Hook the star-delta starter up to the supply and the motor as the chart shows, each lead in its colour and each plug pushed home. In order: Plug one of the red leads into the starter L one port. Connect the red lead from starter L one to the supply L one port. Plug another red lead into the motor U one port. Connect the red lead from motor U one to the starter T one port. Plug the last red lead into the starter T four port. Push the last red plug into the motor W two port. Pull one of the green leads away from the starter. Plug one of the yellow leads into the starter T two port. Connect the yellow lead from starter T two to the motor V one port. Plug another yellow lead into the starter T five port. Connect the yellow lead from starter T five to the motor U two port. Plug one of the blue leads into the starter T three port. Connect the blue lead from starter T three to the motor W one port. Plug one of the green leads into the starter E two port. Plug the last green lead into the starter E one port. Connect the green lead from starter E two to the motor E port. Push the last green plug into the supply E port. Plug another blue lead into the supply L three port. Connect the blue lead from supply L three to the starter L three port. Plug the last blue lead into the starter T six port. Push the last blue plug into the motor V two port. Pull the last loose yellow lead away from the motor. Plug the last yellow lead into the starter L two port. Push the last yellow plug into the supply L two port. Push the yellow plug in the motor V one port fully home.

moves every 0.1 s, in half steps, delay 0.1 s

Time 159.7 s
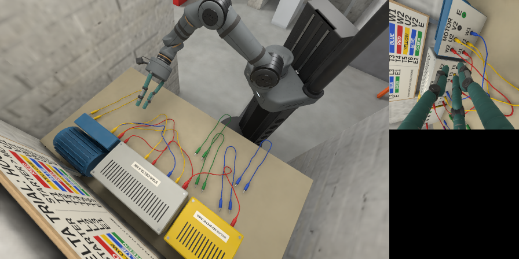C563 R448658360451547426439542567024e520580398

R598500449504496495500e563468464
R601500446504496495500e565468463
R598500447503496497500e560468466
R600502447503496497500e560468467
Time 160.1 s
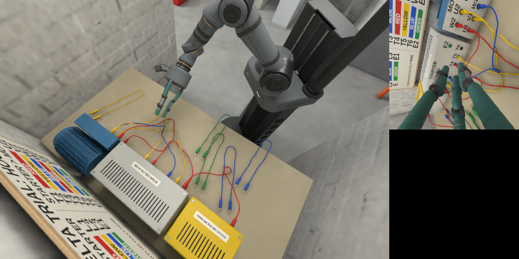C563 R469658349453550427440542568024e535573390

R598502449504496495500e562470466
R598502447506496496500
R598512449506496496500
R593528451504496495500e547496474
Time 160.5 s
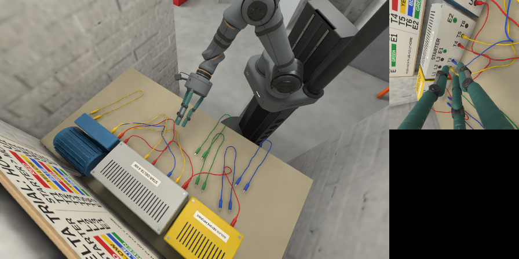C563 R494658336455553428439541568024e552565381

R582550456503496497506e525520481
R572574463503498497500e494546487
R554588472503498497500
R538590481
